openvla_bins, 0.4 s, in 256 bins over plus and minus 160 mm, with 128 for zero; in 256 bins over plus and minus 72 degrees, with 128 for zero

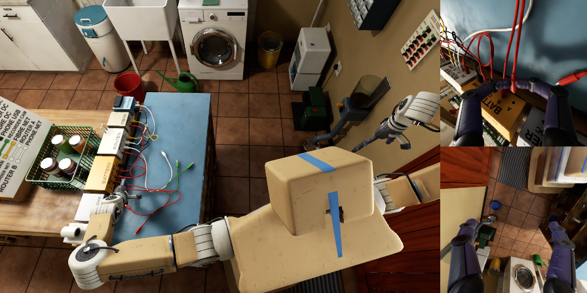R 602 -3 904, 3 48 88, -97 23 -9, 126, tips 0 -74 146, 0 74 147. L -441 201 1078, -18 -10 98, 3 99 11, 5, tips 0 11 129, 0 -11 129. Base. Camera 1077, -3 -48 -88

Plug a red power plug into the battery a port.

127 128 128 128 128 128 255 128 128 128 128 128 128 113 127 135 138 128 129 0 128 128 128 128 128 128 128 128 128
